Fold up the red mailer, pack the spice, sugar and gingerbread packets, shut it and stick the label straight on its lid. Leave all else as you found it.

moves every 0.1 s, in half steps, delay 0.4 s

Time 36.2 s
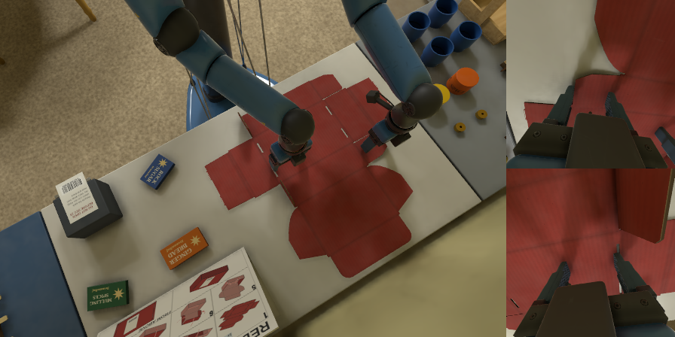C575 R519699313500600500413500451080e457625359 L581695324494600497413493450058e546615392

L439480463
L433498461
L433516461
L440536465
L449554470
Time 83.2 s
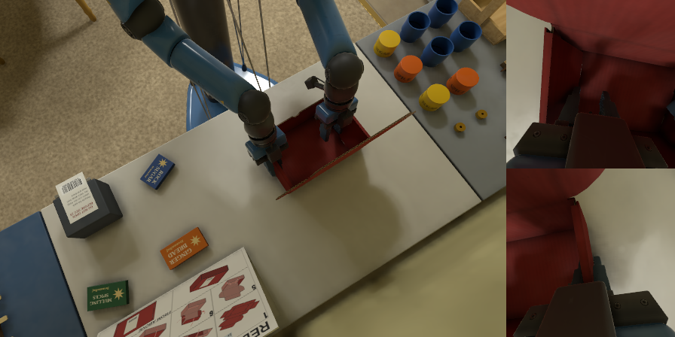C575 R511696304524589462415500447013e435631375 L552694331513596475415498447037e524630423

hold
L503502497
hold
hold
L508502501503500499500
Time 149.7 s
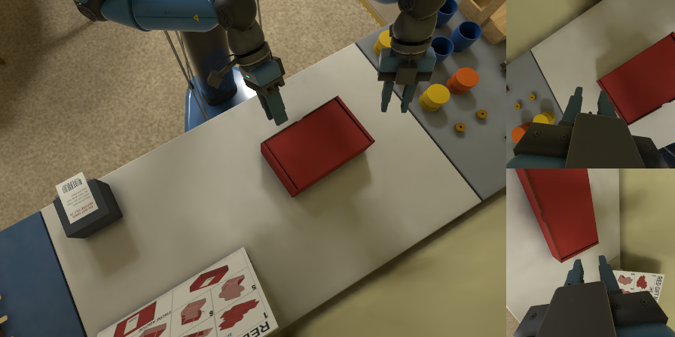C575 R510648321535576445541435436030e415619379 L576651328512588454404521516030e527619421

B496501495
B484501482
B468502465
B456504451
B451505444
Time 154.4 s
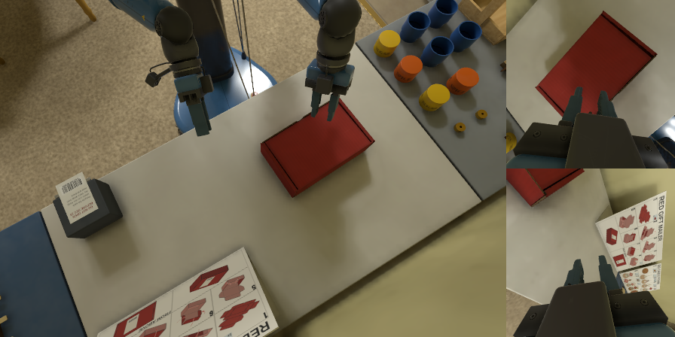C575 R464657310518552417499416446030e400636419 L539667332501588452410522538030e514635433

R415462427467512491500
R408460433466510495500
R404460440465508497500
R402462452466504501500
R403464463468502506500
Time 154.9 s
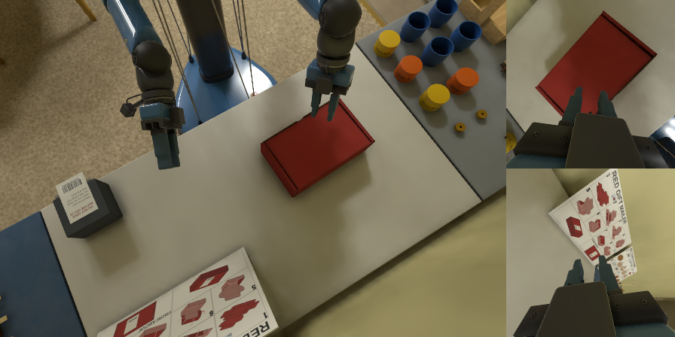C575 R446649289512527404484405471030e405636417 L539667332501588452410522538030e514635433

R404466472472500509500
R407474482475496513500
R414484492480492516500
R422496501485490520500
R430510508491488520500
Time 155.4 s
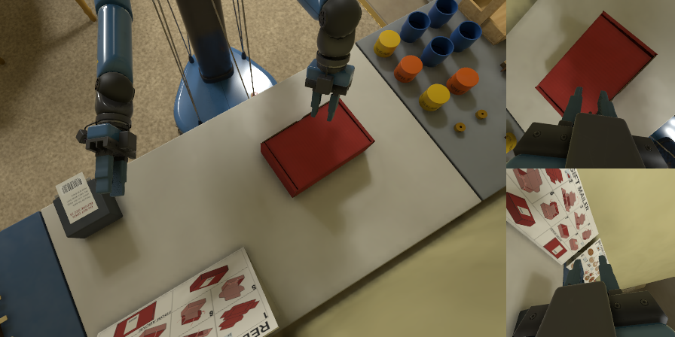C575 R418638274509494401486401505030e407636412 L539667332501588452410522538030e514635433

R437524513499486521500
R441536520506484519500
R444546528509482516500
R447552533515484513500
R452556537518484510500
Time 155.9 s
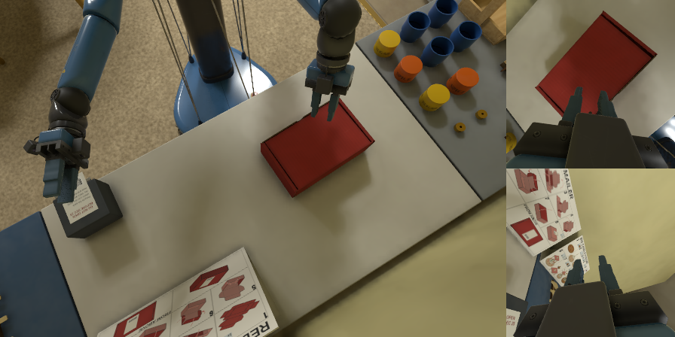C575 R398638274520484403500401516030e406636407 L539667332501588452410522538030e514635433

R454558542521484507500
R458556545521486505500
R461554546522488503500
R466550545523490501500
R471542543521492501500
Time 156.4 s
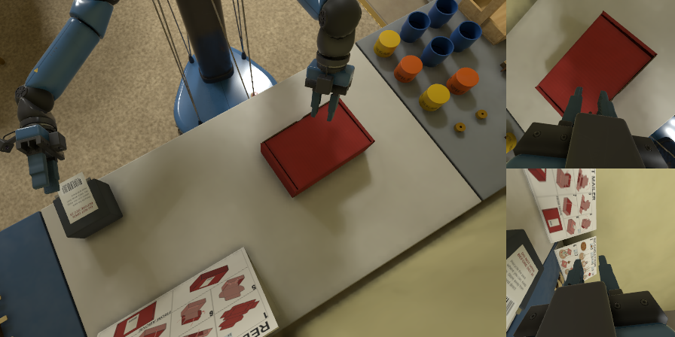C575 R382654285538502408512401503030e402636404 L539667332501588452410522538030e514635433

R476536540517492499500
R480530535515494499500
R484524528513496498500
R489516521509496499500
R494510513504498499500
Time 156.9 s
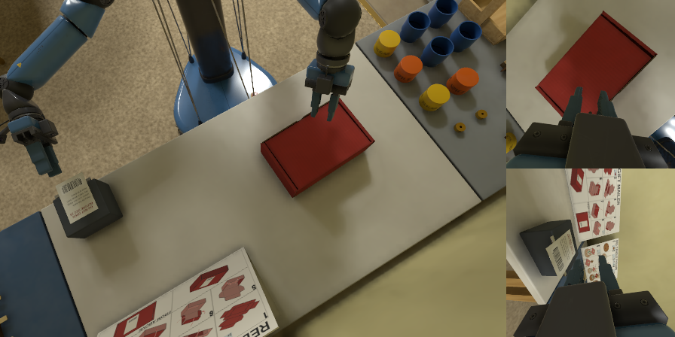C575 R373666296546519413514402486030e399635403 L539667332501588452410522538030e514635433

hold
hold
hold
hold
hold
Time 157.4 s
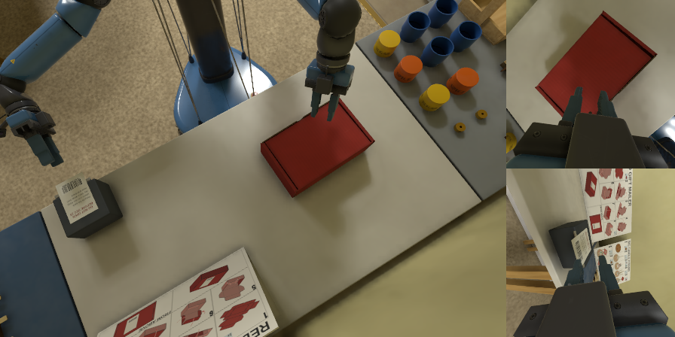C575 R370671302549525417513403478030e398635403 L539667332501588452410522538030e514635433

R499498502
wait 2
R505520491490498492500
R510538482479498487500
R510542478473500485500
R510540478475500485500
R513526475484500490500
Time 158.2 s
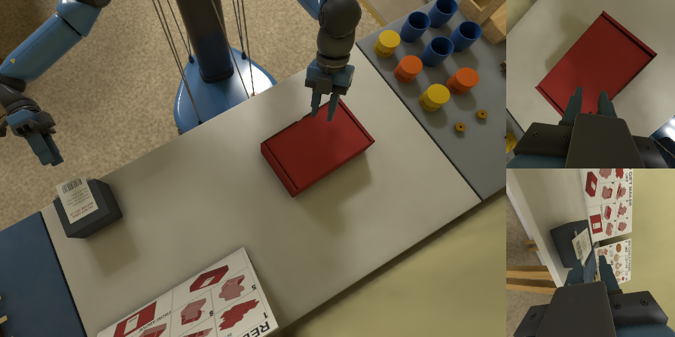C575 R371673301550522416511402481030e397635402 L539667332501588452410522538030e514635433

R517512474493500496500
R520506473
R517502474
R510500482500500500500
hold
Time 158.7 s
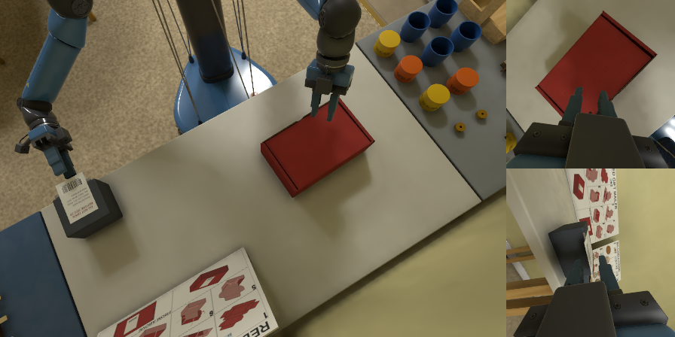C575 R374681295552501414501400499030e387632391 L539667331501588452410522538030e514635433

R500500500
R501500503500500500470
hold
hold
hold
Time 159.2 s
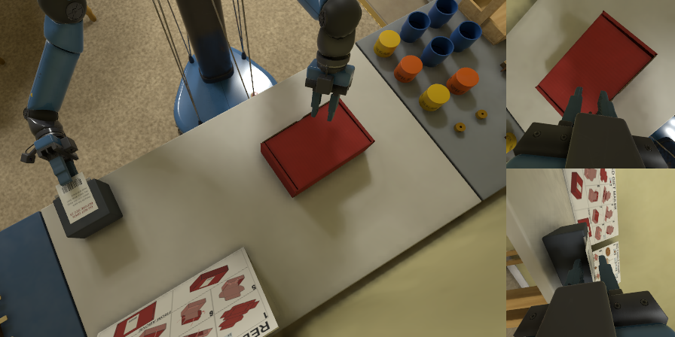C575 R377681291552500414500400500030e387631388 L539667332501588452410522538030e514635433

hold
hold
R498498499
R496482505
R492460510
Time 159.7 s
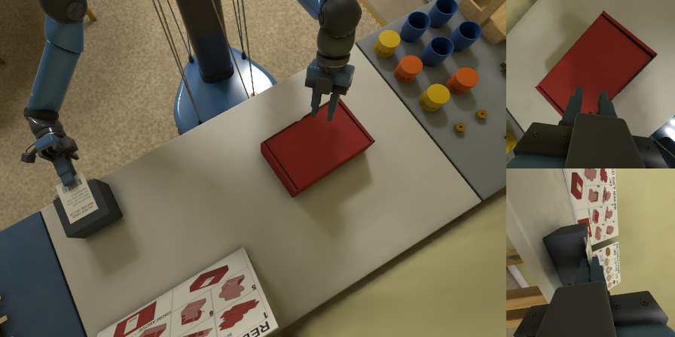C575 R377681291552500414500400500000e387631388 L539667332501588452410522538030e514635433

R490440518
R489430521
R493452515
hold
hold
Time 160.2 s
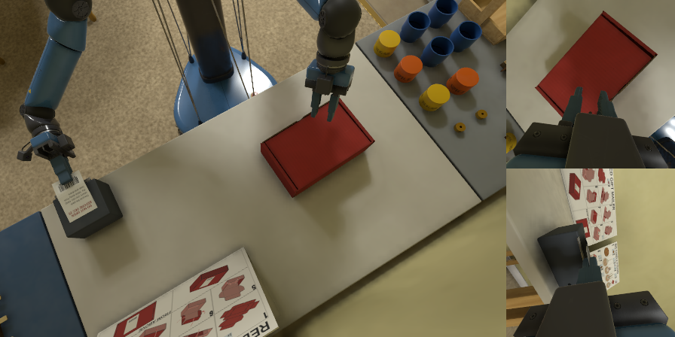C575 R375673293552501414500400499000e392633394 L539667331501588452410522538030e514635433

R499500497
R504498501 L500500500500498500500
R531498508 L516500501503488503500
R563500513 L534500501508476507500
R579500516 L542500499510468508500
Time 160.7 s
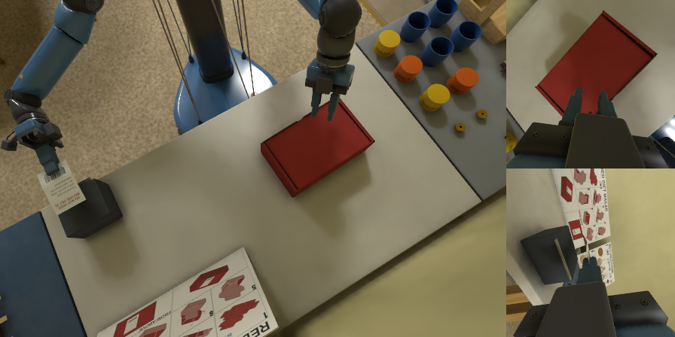C575 R374667295552500414500400499000e394634398 L539667332501588452410522538030e514635433

R581498517 L543500498510468508500
R579500516 L543502498510468508500
R577500515502498501500 L540500499510468508500
R577500517 L540500501510468508500
R578500518 L540500501510468508500
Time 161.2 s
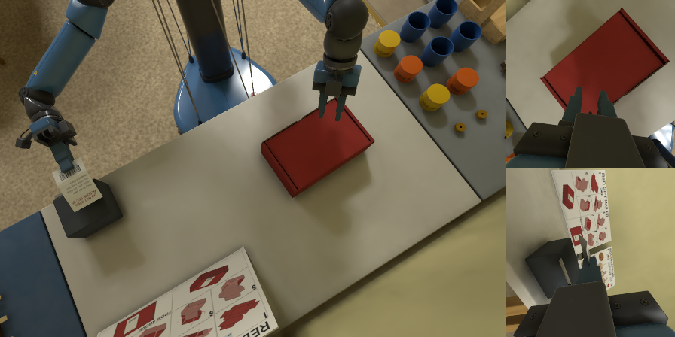C575 R390667298552501414500400499000e404636407 L548667331506591459403514518030e516634428

R581500517 L540500499510468508500
R579500516 L540500499510468508500
R577500517 L539500498510468508500
R578500518500498500500 L539500498510468508500
R579500516 L540498501510468508500
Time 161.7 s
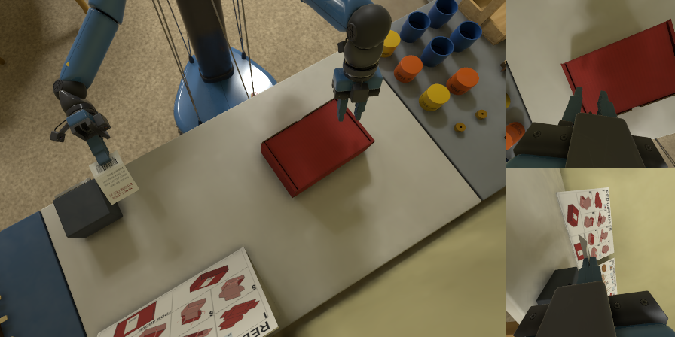C575 R410667302552502415501400498000e411636420 L558668331509595469401507491030e521631419

R577498515 L540498501510468508500
R578498518 L538500500510468508500
R579498516 L536500499508470507500
R579500516502498501500 L523498499505480504500
R577500515
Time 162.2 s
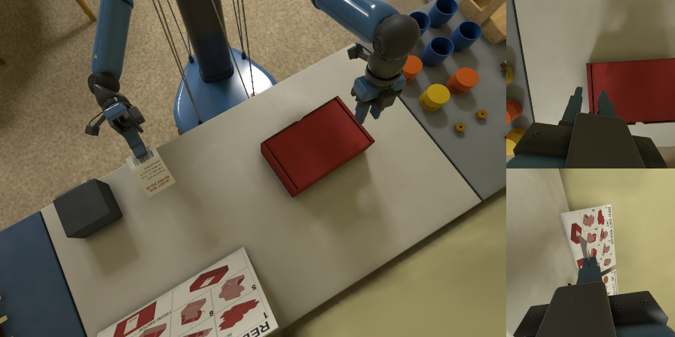C575 R432667306553502415501400498000e408634430 L569668331509598481408501461030e528626410

R573500516
R567500514
R563500513 L500500500
R559500513
R557500513
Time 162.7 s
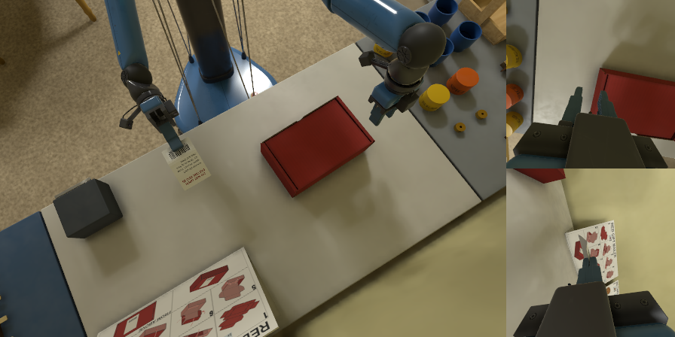C575 R454667311553503415501400497000e401634430 L575668331508599488416500445030e532624406

R558498511
R558498511502498501500
R559500513
R567500514
R575500515
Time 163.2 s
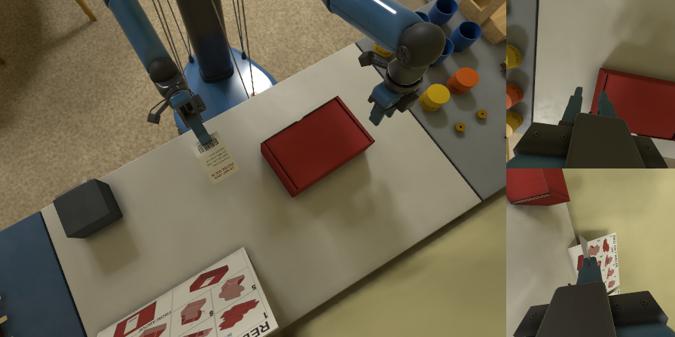C575 R471667314553503416501400498000e398635424 L575668331508599488416500445030e532624406

R579500516501500503500
R579500516
R577500515
R579500516
R579498516502498501500
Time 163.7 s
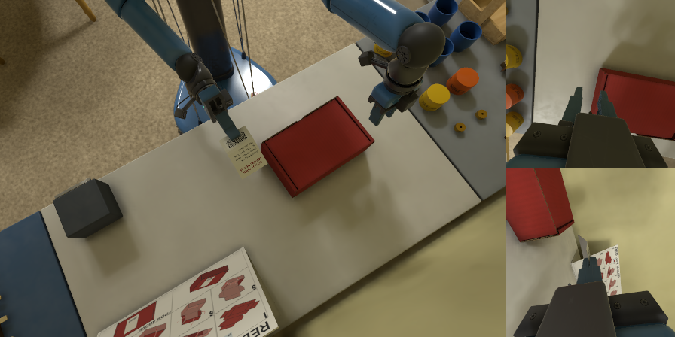C575 R490667318554503416501400497000e403636415 L575668331508599488416500445030e532624406

R577498515
R577500515
R579500516
R579498516
R575500515502498501500
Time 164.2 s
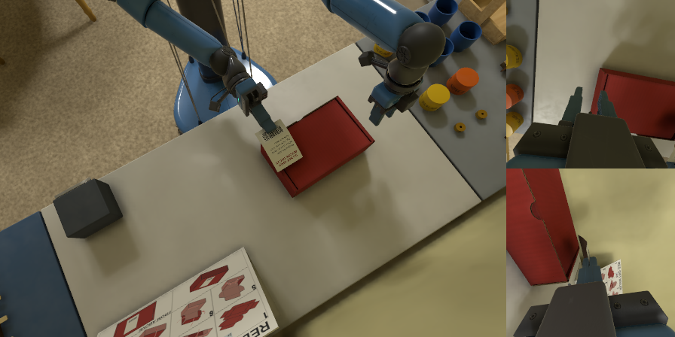C575 R514667323554505416502400496000e416636407 L575668331508599488416500445030e532624406

R549500510
hold
hold
hold
hold
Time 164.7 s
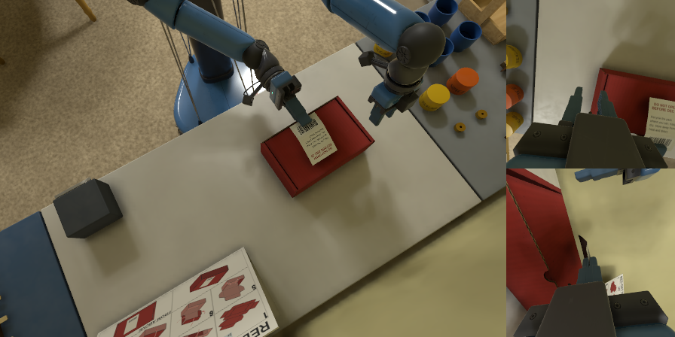C575 R533667327555505416503400495000e433632402 L576668331508599488416500445030e532624406

R503512497500498500500 L465502478505500504500
R504524495 L430506456508500507500
R501526496 L418506447511500506500
R498524499 L418506449511500506500
R497520503 L417508451508500507500
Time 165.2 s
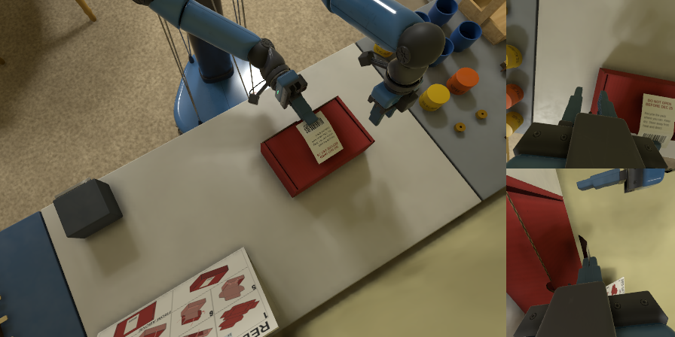C575 R534669327555506417503400495000e433632401 L572668329507599490416500445030e531623405

R496518505 L422512455508500507500
L440524465
L458536473501500503500
L475536485
L488530492
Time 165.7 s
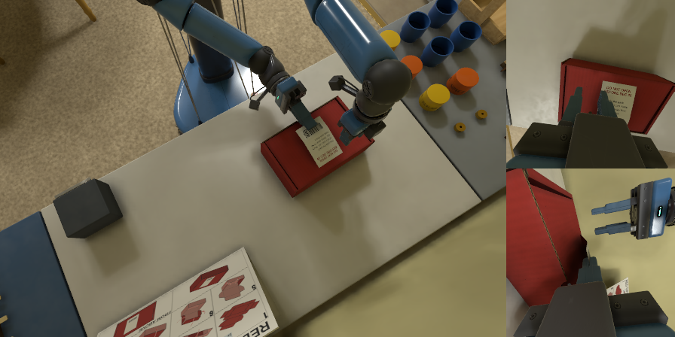C575 R533675327556505417503400495000e437630400 L550671315501600499416500445030e526616392

R499500502 L497526497
R499500502500500500512 L500520500
R500498500 L499512502
R500496500
hold
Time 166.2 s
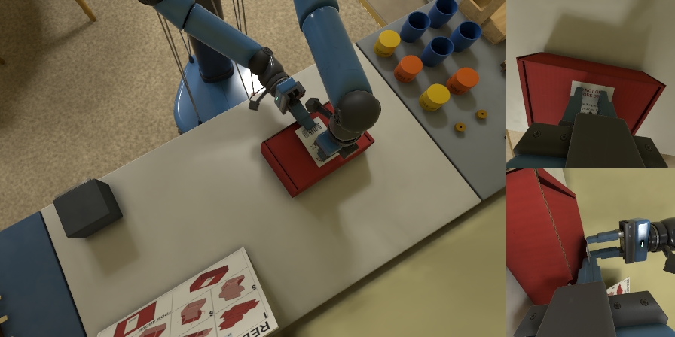C575 R533675327556506417503400495000e437630400 L544679311500600500416500445030e524613388

R497498503
R490498516 L499512502
R479496531
R468494538
R461492529 L499510502
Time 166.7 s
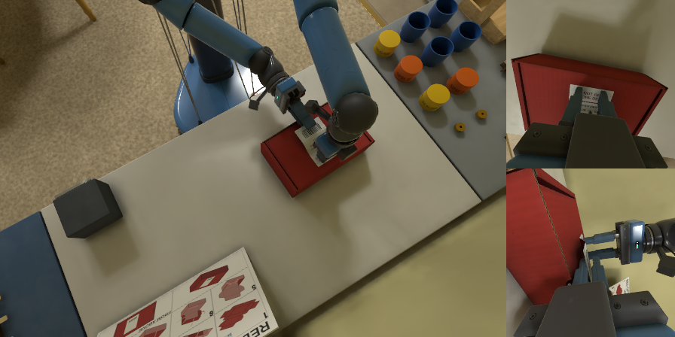C575 R533675327556506417503400495012e436630400 L544680311500600499416500445030e524613388

R453484501 L494498511
R442476477 L485484525
R434472470 L478486535
R437472473 L474500540
R463482485 L482516530
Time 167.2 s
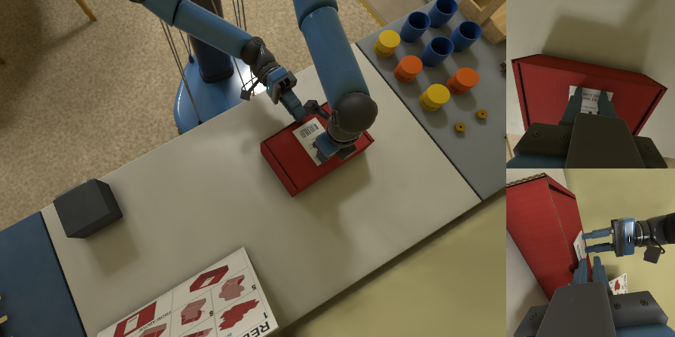C575 R525673334556506417503400495012e423635406 L543680311500600499416500445030e523614389

R489492496 L494522513
L502518501
L502510501
L497496509
R501502498 L489482520
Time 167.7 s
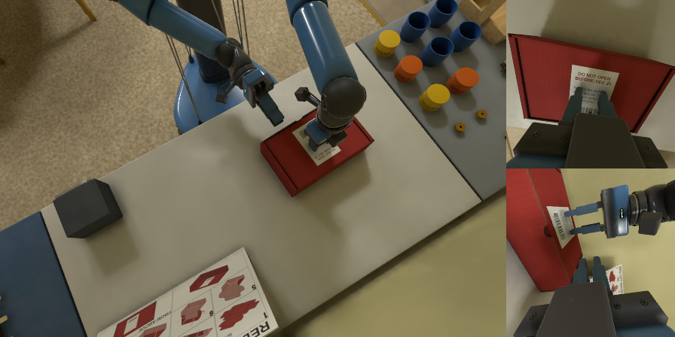C575 R511667328556506417503400495012e412636409 L538680319500600499416500445030e520621397

L478484533
L473500544
L481516532
L492522510
L500518500
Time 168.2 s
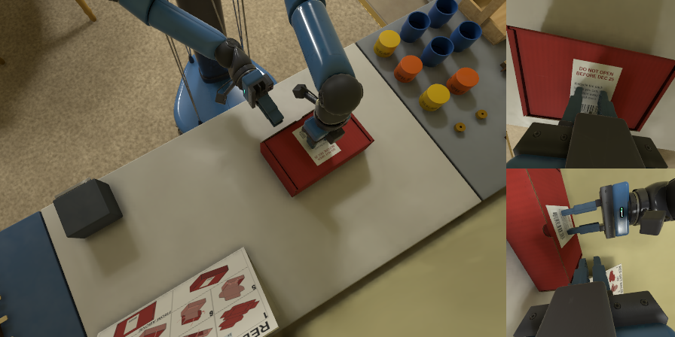C575 R512667327556506417503400495012e412636409 L536678323500600500416500445030e519624401

hold
hold
hold
hold
R502502494
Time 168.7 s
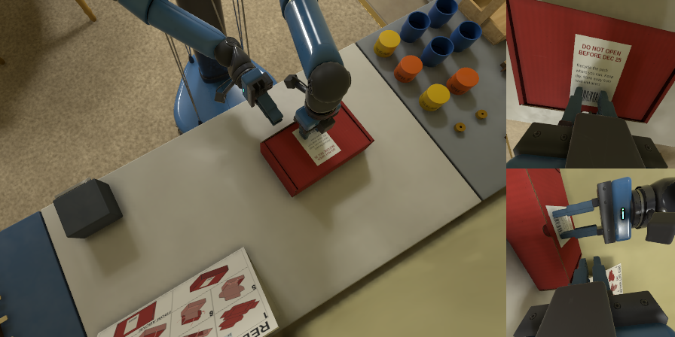C575 R512667328556505417503400495012e412636409 L533680327500600499416500445030e517626405

R503504492
hold
R503502499
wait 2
R501502498500500500528 L503484499
L509460503500500500530
